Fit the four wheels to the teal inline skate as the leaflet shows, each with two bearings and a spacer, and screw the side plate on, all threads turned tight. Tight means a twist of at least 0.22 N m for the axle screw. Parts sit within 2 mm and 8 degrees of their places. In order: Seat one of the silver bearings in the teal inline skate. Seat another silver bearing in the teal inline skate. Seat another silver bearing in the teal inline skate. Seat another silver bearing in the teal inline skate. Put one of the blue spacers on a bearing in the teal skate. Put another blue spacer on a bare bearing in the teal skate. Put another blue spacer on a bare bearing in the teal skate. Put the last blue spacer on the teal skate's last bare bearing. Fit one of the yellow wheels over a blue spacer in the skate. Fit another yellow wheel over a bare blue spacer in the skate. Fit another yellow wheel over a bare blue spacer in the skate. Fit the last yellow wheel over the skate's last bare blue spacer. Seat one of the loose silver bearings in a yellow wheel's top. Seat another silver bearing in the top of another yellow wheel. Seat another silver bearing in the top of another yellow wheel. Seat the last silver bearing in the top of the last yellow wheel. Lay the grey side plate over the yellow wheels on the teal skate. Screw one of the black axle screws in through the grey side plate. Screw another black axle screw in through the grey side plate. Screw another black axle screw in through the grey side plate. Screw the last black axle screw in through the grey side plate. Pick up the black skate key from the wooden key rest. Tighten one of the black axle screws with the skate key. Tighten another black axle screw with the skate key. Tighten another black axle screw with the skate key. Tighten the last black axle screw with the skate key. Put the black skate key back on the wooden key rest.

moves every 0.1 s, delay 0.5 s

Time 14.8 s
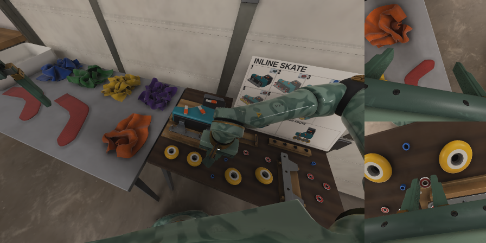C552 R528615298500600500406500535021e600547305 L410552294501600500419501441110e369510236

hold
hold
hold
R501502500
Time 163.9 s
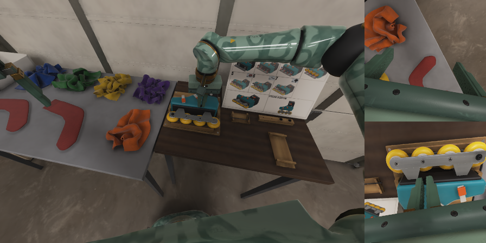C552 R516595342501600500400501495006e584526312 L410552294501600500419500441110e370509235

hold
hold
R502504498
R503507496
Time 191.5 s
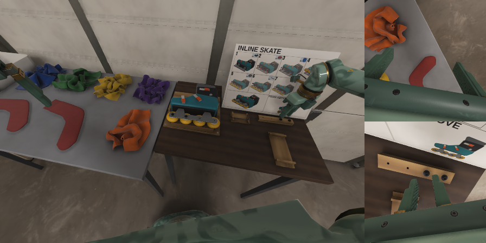C552 R621616346500600500595500530026e629541276 L410552294501600500419501441110e369510236

R500508501
R500509501
R500507500501499500500
R500504499
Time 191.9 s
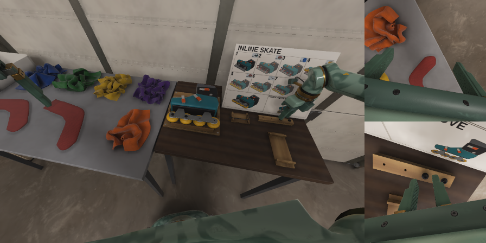C552 R621618346500600500595500532026e629542276 L410552294501600500419501441110e370510236

R500501499
hold
hold
R500499500500500500474
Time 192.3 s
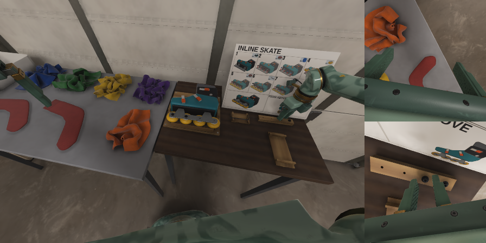C552 R621621346500600500595500532026e628543277 L410552294501600500419501441110e370510236

hold
hold
hold
hold
hold
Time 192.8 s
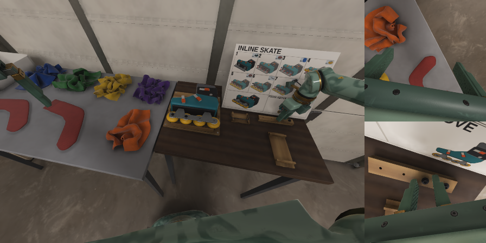C552 R621622346500600500595500533026e628543277 L410552294501600500419501441110e370510236

R500493499
R498486499500499500500
R487483499500493500500
R473484498499485500500
R456486497499470500500
R443488496500457500500
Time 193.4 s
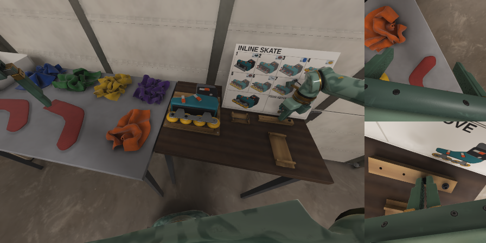C552 R621622346500600500595500533006e628543277 L410552294501600500419501441110e370510236

R441489496500451501500e492494514
R443490496499449501500
R447491497499448500500
R449492497499447500500
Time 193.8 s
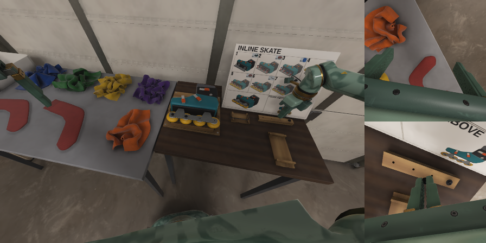C552 R615616346500600500590499543006e629541276 L410552294501600500419501441110e369510236

R451491496499447500500
R451491496500448500500
R451492496500448500500
R452492497499448500500
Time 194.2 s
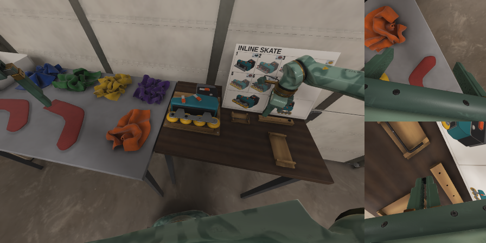C552 R592611344500600501543499590006e626539281 L410552294501600500419501441110e370510236

R452491497499448500500
R450491497499447501500
R447490496500448501500
R444490496500448500500
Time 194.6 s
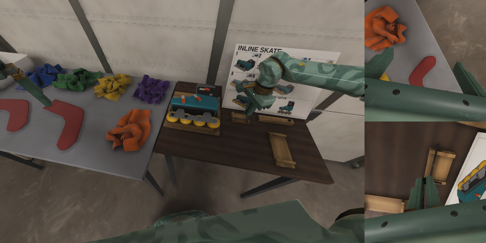C552 R570607342501600501468500595006e619538290 L410552294501600500419500441110e370510236

R442490496500450500500
R442493496500453500500
R458505497500466500500
R477517498500480500500
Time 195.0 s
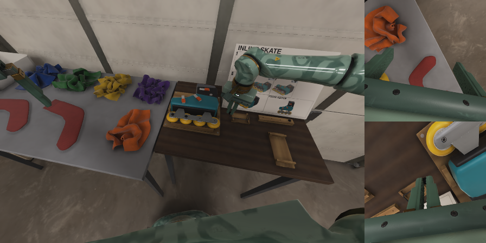C552 R550604341500600500411500545006e609535300 L410552294501600500419500441110e370510236

R492515499500492501500
hold
hold
hold
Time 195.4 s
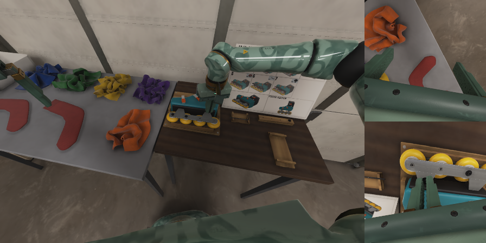C552 R526600339500600500403500474006e591530310 L410552294501600500419500441110e370510236

R502504498
R503508496
R502507497
R500504499
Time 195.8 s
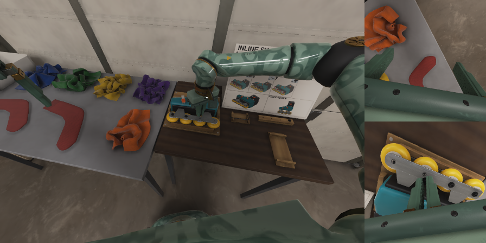C552 R519605339500600500410500456006e585533312 L410552294501600500419500441110e370510235

R500504499
R500504499
hold
hold
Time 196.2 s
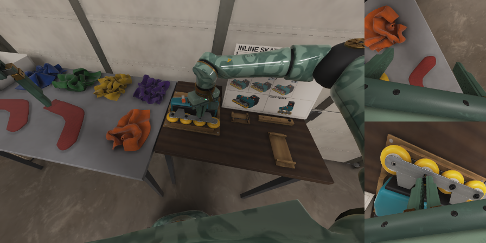C552 R520607338500600500410500457006e586534312 L410552294501600500419501441110e370510235

hold
hold
R500501500
R500503500500504500500
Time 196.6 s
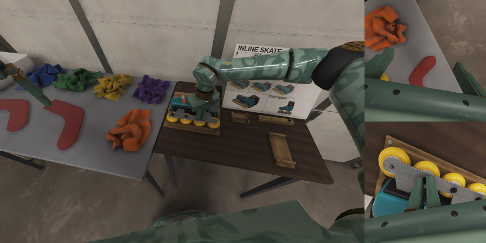C552 R520609338500600500410500457006e586535312 L410552294501600500419501441110e370510236

R500502500500523500500
R500501500501544500500
R500501500501554500500
R500501500500556501500
R500501500500557501500
R500502500501557501500
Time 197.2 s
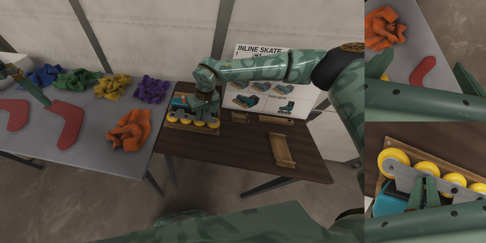C552 R520610338500600500407500462006e586535312 L410552294501600500419501441110e370510236

R500502500501557500500
R500502500501558501500
R500502500500558501500
R500502500500557501500
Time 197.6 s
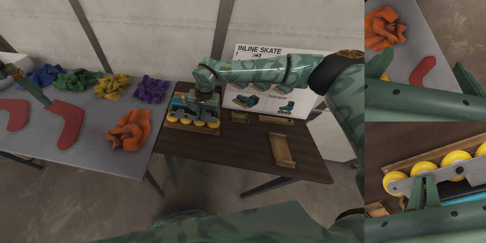C552 R520609338500600500407500537006e586538312 L410552294501600500419501441110e370510236

R500502500500557500500
R500502500501557500500
R500502500501558500500e500517497
R500502500501557501500
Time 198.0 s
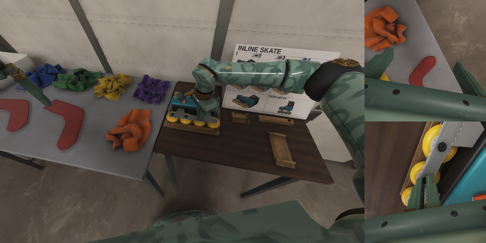C552 R520610338500600500465500594006e587543311 L410552294501600500419501441110e370510236

R500502500501557501500
R500502500501557500500
R500502500500557500500
R500502500500557501500
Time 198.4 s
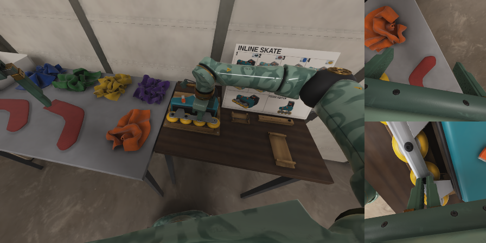C552 R520609338500600500545500589006e587547310 L410552294501600500419501441110e370510236

R500502500501557501500e499511497
R500502500501557500500e499504499
R500502500500557500500e499500500
R500502500500557500500
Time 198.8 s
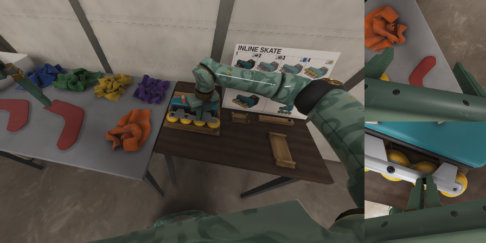C552 R520609338500600500596500527006e587553309 L410552294501600500419501441110e370510236

R500502500501557500500e499503499
R500502500501557500500e500500500
R500502500500557501500e500500500
R500502500500557501500e500501500
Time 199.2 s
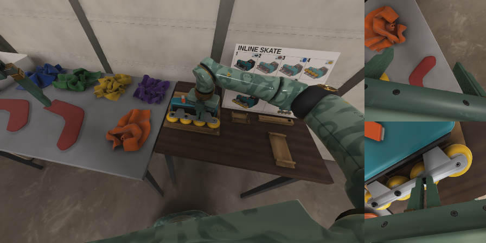C552 R520610338500600500585500447006e587557308 L410552294501600500419501441110e370510236

R500502500501557500500
R500502499501553500500
R500502499500534500500
hold
